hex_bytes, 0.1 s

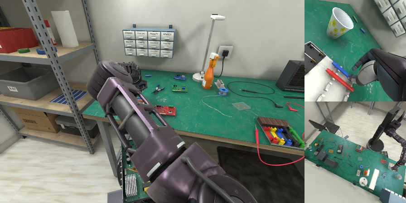R -71 395 645, 11 99 -2, 22 0 98, 5, tips 13 27 104, 13 52 105, 5 37 62, -8 34 55, -18 32 50. Base. Head -54 36. Camera 443, 0 57 82, 100 0 0

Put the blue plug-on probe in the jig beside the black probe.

80C8028527FC7FE7F2F04800800800800800800800800800800800800800800800800800800800800
